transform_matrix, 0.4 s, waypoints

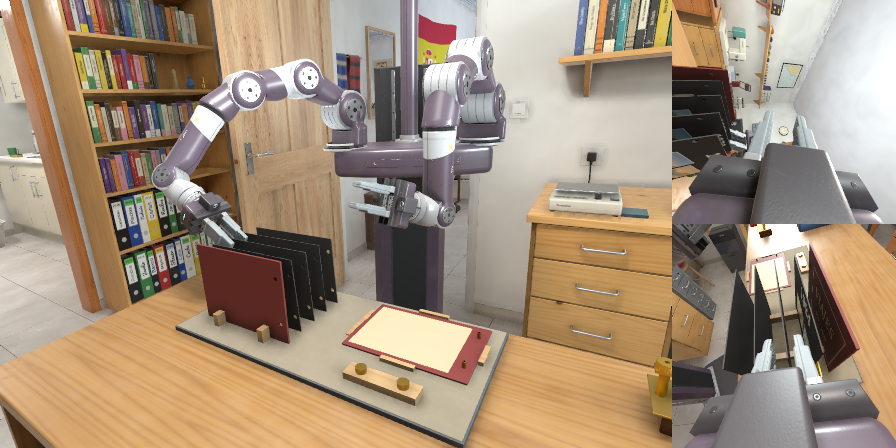R 463 -379 152, 34 75 -57, 91 -42 -3, 28. L 473 -106 248, 61 -72 33, -26 22 94, 30. Base. Camera 1210 -30 415, -94 -16 -29, -15 99 -6
right matrix: 0.259 0.905 0.337 0.463 0.503 -0.424 0.753 -0.379 0.825 -0.025 -0.565 0.152; gripper: 0.028
left matrix: 0.751 -0.255 0.610 0.473 0.659 0.218 -0.720 -0.106 0.051 0.942 0.332 0.248; gripper: 0.030
base: 0.000 0.000 0.000

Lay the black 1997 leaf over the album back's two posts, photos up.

right matrix: 0.259 0.905 0.338 0.463 0.504 -0.425 0.752 -0.377 0.824 -0.025 -0.566 0.150; gripper: 0.000
left matrix: 0.745 -0.258 0.615 0.472 0.665 0.215 -0.716 -0.107 0.053 0.942 0.331 0.248
base: 0.000 0.000 0.001
